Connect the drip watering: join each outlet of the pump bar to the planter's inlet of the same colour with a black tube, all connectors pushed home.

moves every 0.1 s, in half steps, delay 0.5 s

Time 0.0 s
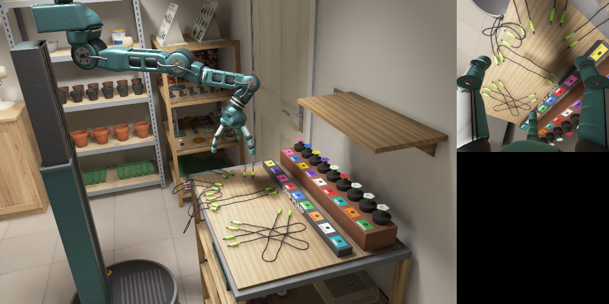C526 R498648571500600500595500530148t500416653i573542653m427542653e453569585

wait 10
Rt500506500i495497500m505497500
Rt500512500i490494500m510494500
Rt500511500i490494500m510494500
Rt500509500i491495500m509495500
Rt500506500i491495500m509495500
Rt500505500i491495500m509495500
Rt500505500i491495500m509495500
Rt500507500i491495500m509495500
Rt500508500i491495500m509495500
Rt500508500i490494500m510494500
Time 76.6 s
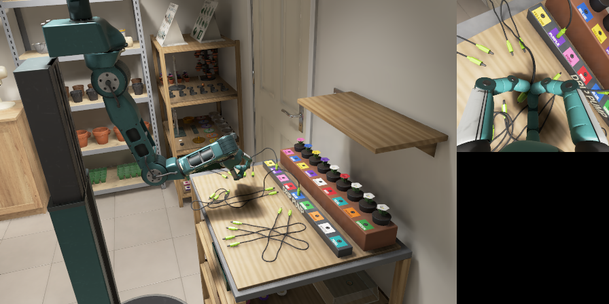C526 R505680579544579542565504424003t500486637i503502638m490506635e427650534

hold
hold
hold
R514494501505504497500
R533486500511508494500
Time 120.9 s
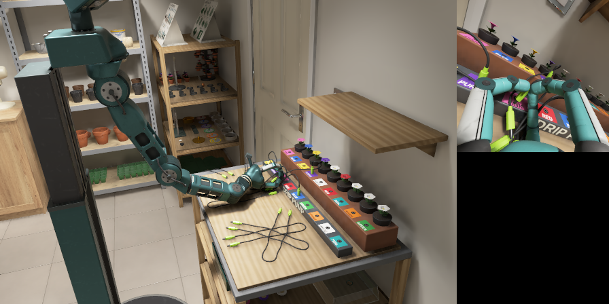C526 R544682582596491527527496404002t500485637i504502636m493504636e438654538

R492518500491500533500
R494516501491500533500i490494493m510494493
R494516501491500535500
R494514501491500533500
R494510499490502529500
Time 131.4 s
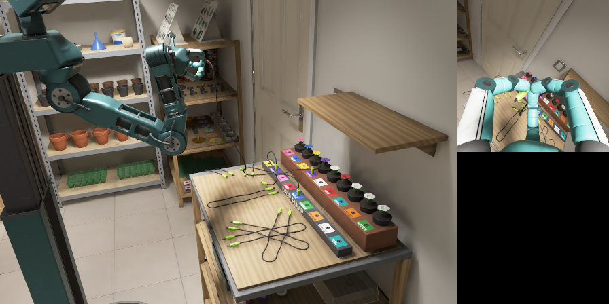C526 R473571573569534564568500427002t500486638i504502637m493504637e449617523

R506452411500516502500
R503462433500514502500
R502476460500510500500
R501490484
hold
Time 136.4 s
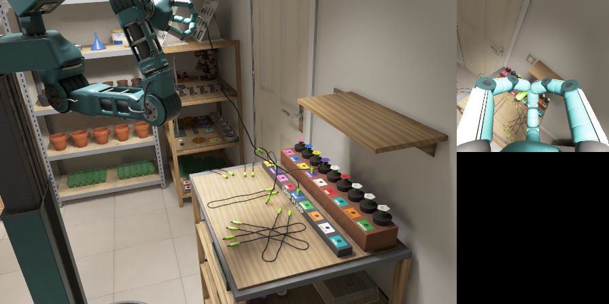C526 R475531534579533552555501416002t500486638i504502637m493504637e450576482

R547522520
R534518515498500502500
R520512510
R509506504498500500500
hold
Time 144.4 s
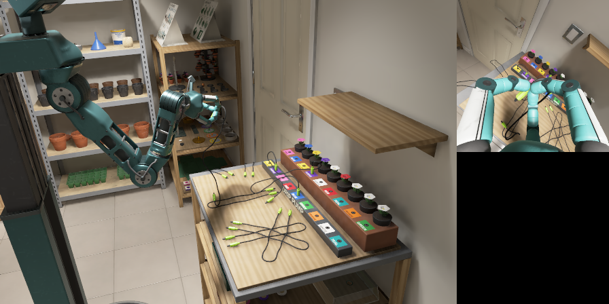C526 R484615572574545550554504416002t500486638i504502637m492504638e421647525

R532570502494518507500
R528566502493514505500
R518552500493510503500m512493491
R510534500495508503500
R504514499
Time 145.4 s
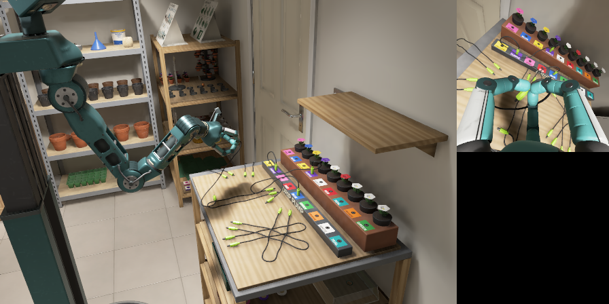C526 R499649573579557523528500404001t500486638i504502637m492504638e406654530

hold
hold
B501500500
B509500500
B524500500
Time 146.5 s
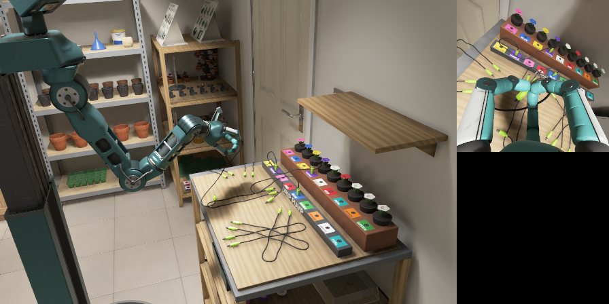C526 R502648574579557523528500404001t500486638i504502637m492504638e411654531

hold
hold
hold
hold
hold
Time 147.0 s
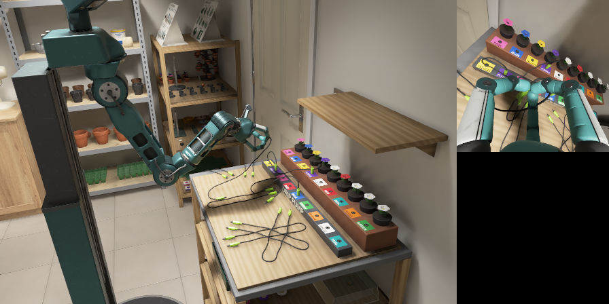C526 R530650582578558523528500404001t500486638i504502637m492504638e435654538

hold
hold
hold
hold
hold
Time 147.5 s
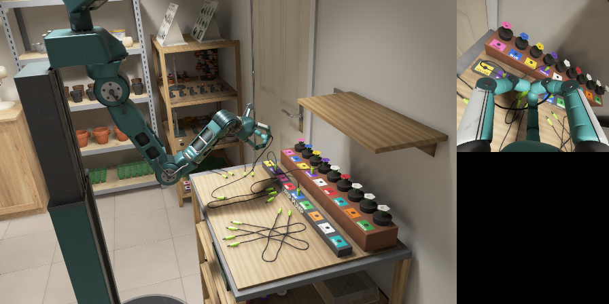C526 R530648582579557523528500404001t500486638i504502637m492504638e438654539

hold
hold
R510510502501500494500
R519522506501500486500
R531540508499502475500
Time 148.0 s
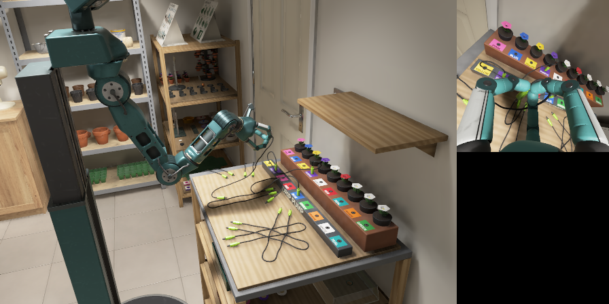C526 R530649582579557523528500404001t500486638i504502637m492504638e438654539

R543556511499504465500
R549566508494508460500
R548572504488512457500
R540570502483512462500
R529566498484512470500
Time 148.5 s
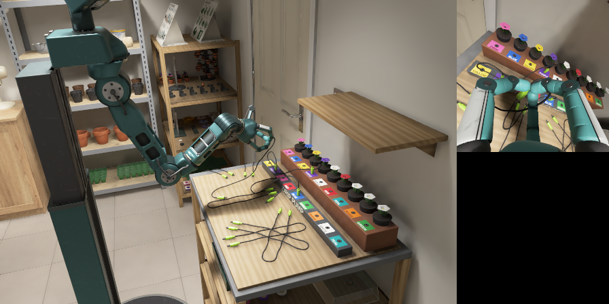C526 R533651582581553523528499404001t500486638i504502637m492504638e436654539

R517554497488510479500
R507544497492506490500
R502528498
R500518500
R500508500500500500500
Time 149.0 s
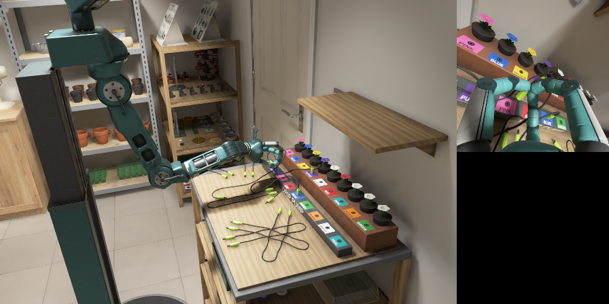C526 R545668584596524513517483403001t500486638i504502637m492504638e430656539

R500502500
hold
hold
hold
hold
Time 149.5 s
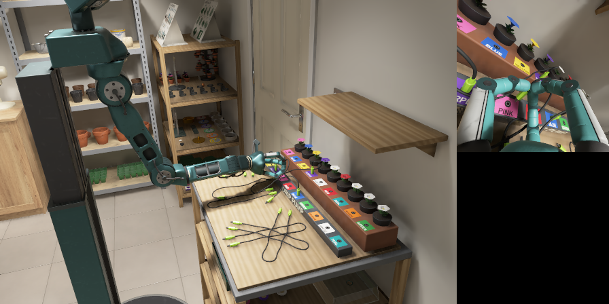C526 R548678583599515507511476404001t500486638i504502637m492504638e431656540

hold
hold
R500508502
R499516504
R501522506
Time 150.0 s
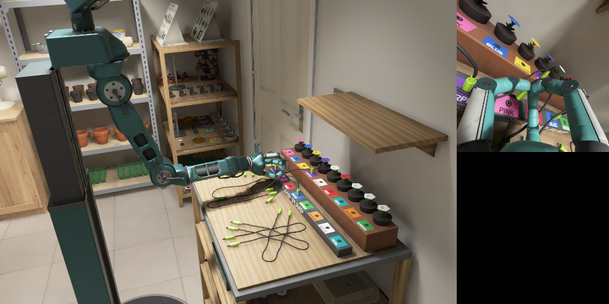C526 R548678583599515507510475404001t500486638i504502637m492504638e431656540

R505522503498500500500
R506518499
R507514495
R503514496
R500512498
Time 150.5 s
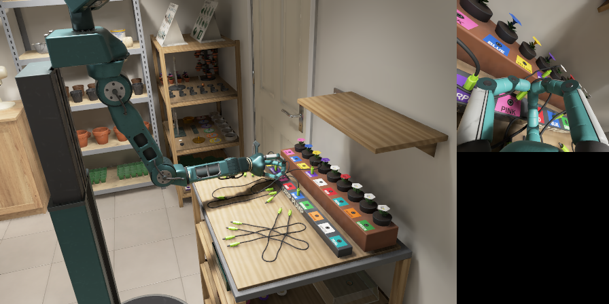C526 R548680584599515507510475404001t500486638i504502637m492504638e432656540

R498512500
hold
R498510500
hold
hold
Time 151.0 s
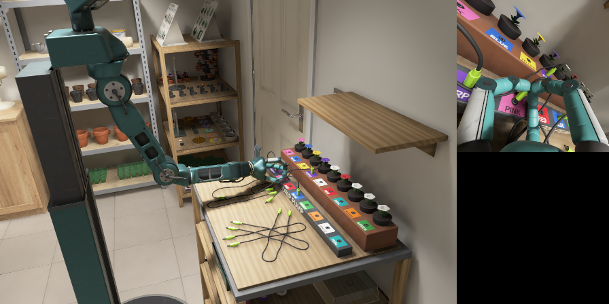C526 R549684584599514507510475404001t500486638i504502637m492504638e434655541

R496508501501498506500
R494508501500498512500
R492508500500498520500
R490506500500500529500
R488508498499500536500
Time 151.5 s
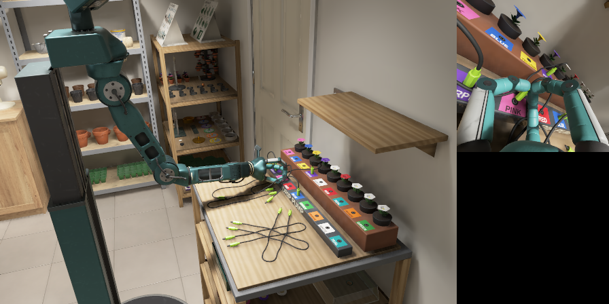C526 R549684584599514507510475404001t500486638i504502637m493504638e434655541

R488508498498500540500t500509493
R493510496498502540500i489494492
R497510495496504538500
R495514495497502526500
R493516494499500514500
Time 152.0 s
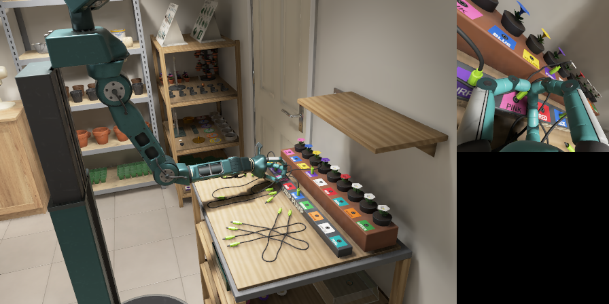C526 R549684584596527508514477404001t500486639i504502637m492504638e434655541

R493518496498500508500
hold
hold
hold
R495524497t500515488i484491485m518490485
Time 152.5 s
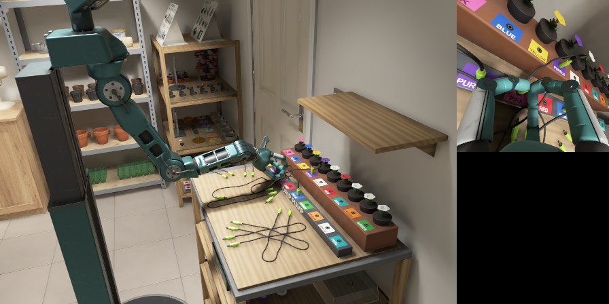C526 R548684584584554506520481404002t500486639i504502637m492504638e440652542

R493530494t500520483i477487476m524486476
R489540494t500522481i476486473m526485473
R489550494
R487556493
R491554492t500522480i475486473
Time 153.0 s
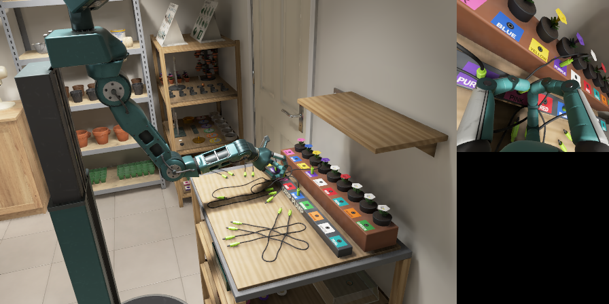C526 R547684584583555506520481404002t500485639i504502637m493504638e441652542

R493556493
hold
hold
R497544493
R501532494
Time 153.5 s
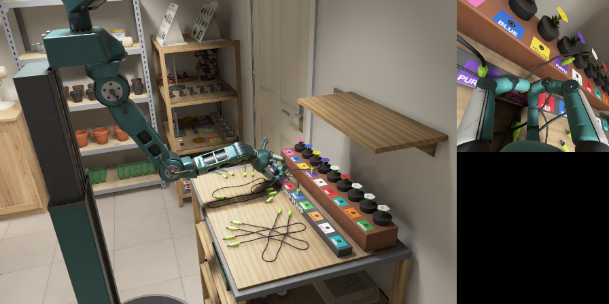C526 R547686583584554507520482404002t500486639i504502637m493504637e440652542

R505522495
R509514496
R513514495
R516518493
R512528492
R508538491
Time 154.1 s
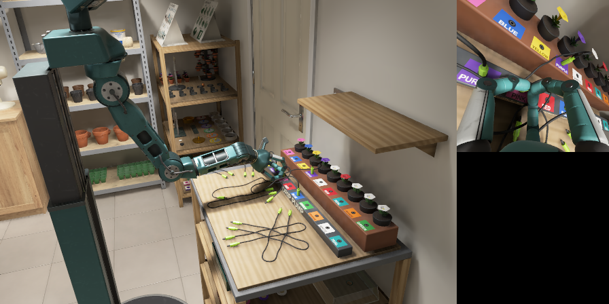C526 R546686583584554507520482404002t500486640i504502637m493504637e440652542

R506548491
R504554491
R504556491
hold
hold
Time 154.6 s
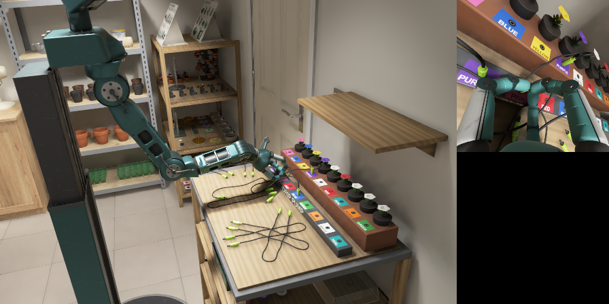C526 R547685583583556507521482404001t500486639i504502637m493504637e441652542

R506546491
R510534492
R514524493
R518514493
R520514492497502504500
R522520490
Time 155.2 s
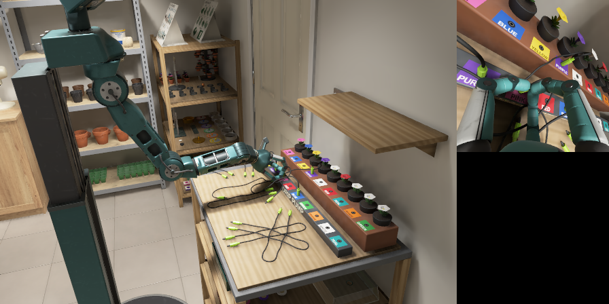C526 R547685583584554507520482404001t500486639i504502636m493504637e441652542

R517530489
R511542488
R509550487
R511556488
hold
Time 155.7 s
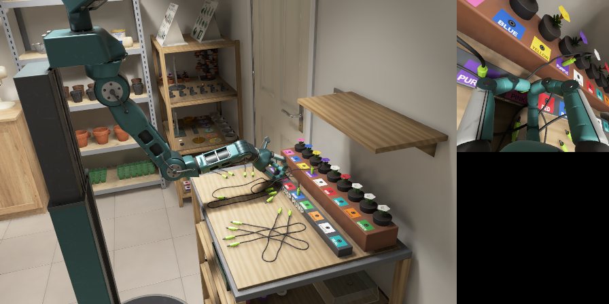C526 R548685584582557507521482404001t500486639i504502637m493504637e442652543

R510556490
R508556489
hold
hold
hold
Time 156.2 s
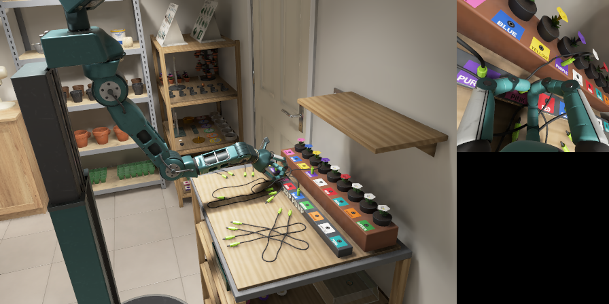C526 R547685583584554508520482404001t500486639i504502636m493504636e442652542

hold
hold
hold
hold
R506544493
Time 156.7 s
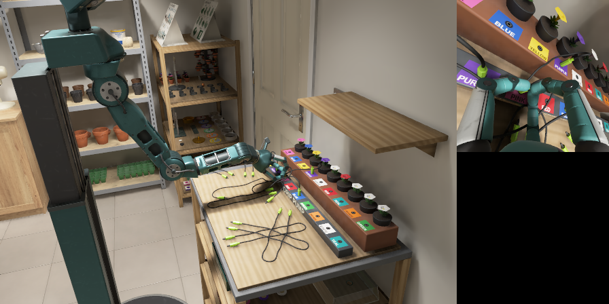C526 R548685583584554507520482404001t500486639i504502636m493504637e442652542

R507534495
R509524496
R507514495
R503512496
R496512497
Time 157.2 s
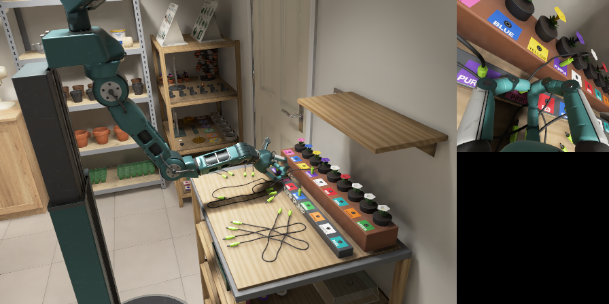C526 R549685583584554507520482404001t500486639i504502636m493504637e442651542

R490512498
R486512497
R485516495t500519483i476486475m524486476
R486520497t500516486i479488480m522487480
R486528497t500514488i481489483m519489483
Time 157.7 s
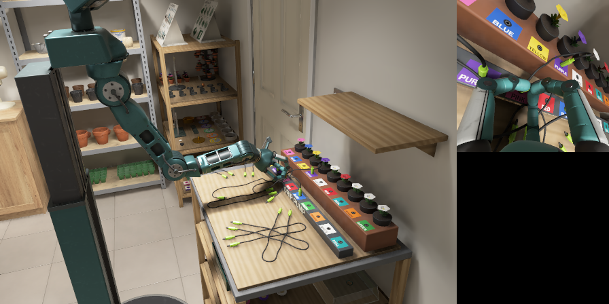C526 R549685583582556506520482404001t500486639i504502637m493504637e442651542

R485538495t500512490i484491487m516491487
R483546494t500509493i486492490m513493490
R485550495t500506495i489494493m509495493
Rt500502498i491495495m507496495
R500510500i491495494m508495494
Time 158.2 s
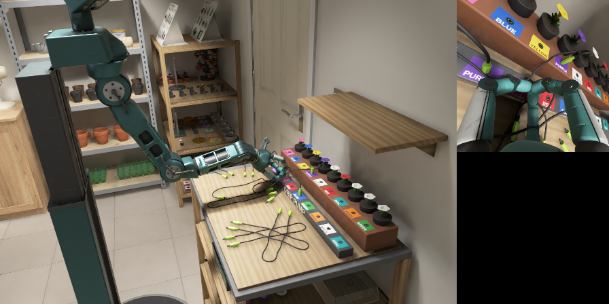C526 R547686583583555506520481404000t500488638i504502637m494504637e440652542

Rt500503498i490494494m509495494
Rt500504497i489494493m510495493
Rt500505496i489493492m510494492
Ri488493491m511494491
Rt500505496i487493491m512493491
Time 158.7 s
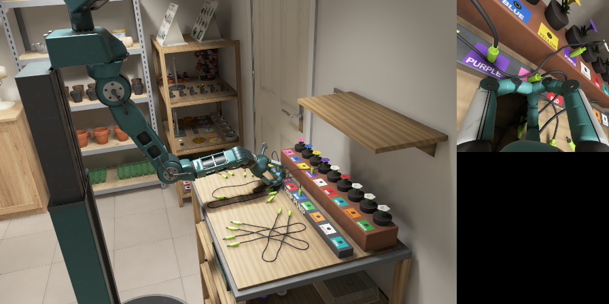C526 R545691582582556506520481404000t500491636i505503638m494503638e438653541

Rt500506495i487492490m512493490
Ri486492489m513493489
Rt500507495i485492489m513492489
Ri485491488m514492488
Rt500507494i484491487m515492487
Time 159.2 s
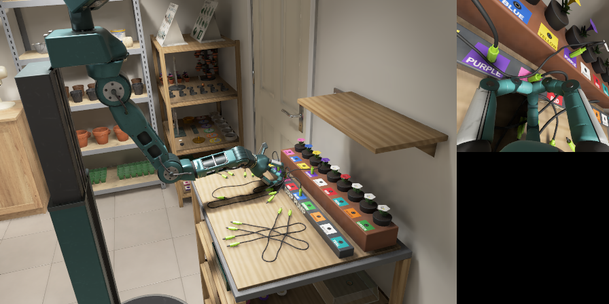C526 R545691582582556506520481404000t500491636i505503638m494503638e438653541

Rt500508494i483490487m515491487
R496506499t500508493i483490486m516491486
R496498499t500509493i482490485
R498484500i482489484m517490484
R502470500t500509492m518490484
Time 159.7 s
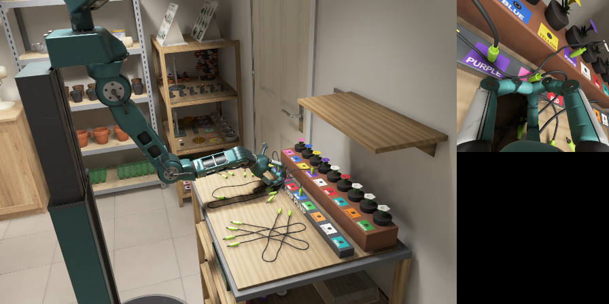C526 R545691582582556506520481404000t500491636i505503638m494503638e438653541

R502464500t500510492i481489483m518489483
R500468500t500510491i480488482m519489482
R500480500t500511491i479488481
R500492500m520488481
Rt500511490i482489480m520489480
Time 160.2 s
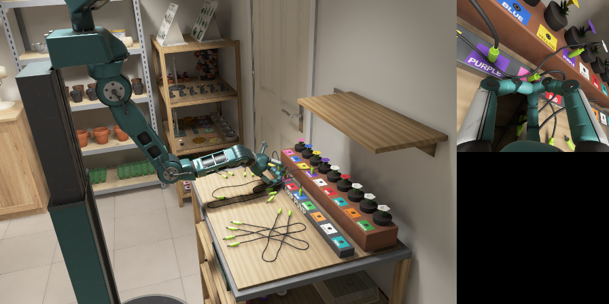C526 R544689582582557506520481404000t500492636i505503638m494503638e438654541

Rt500508493i485492485m516491485
Rt500504495i490494490m511494490
Rt500500498i496498495m505497495
Rt500498499i498499497m503498497
Rt500499500i499499498
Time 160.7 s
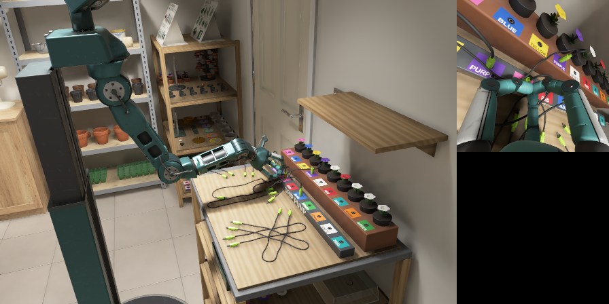C526 R544683582582557506520481404000t500492636i505503638m494503638e438653541

R496498501t500499500i500500498m501499498
R490494500t500495501i506503500m495503499
R480488498t500490501i513507500m488507499
R468480498t500489501i514508501m486508500
R460478498
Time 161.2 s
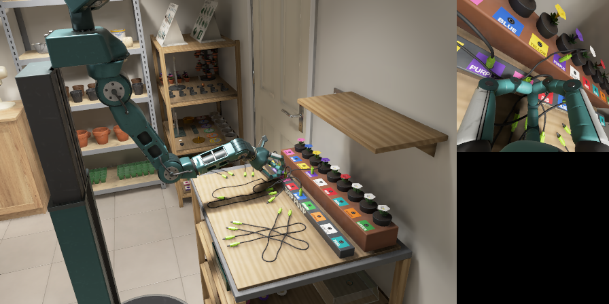C526 R544684582582557506520481404000t500490635i506503637m493504637e438653541

R460476498t500497500i505503500m495503500
R466478497i501501500m499500500
R476486497i499500500
R486492499m501499500
Rt500501500
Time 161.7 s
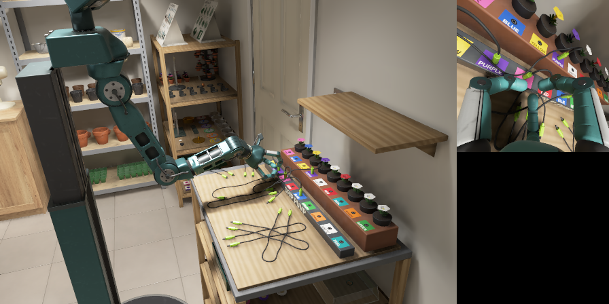C526 R539680582582557506520481404024t500479636i518510636m482510636e434655541

hold
hold
hold
Ri499499500m501499501e498494500
R500502500e496486499
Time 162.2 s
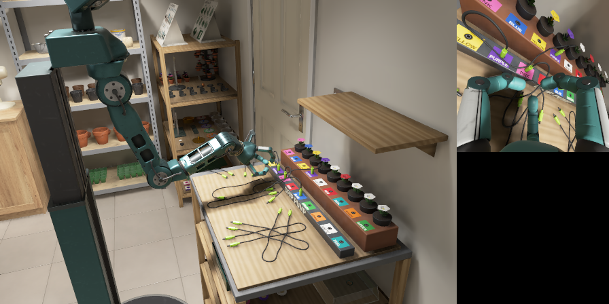C526 R532676581582557506520481404029t500478636i520511637m480511636e428657539

Re494478499
Re494474499
Re494468499
Re494464499
Re494462499
Re496462499
Re498460500
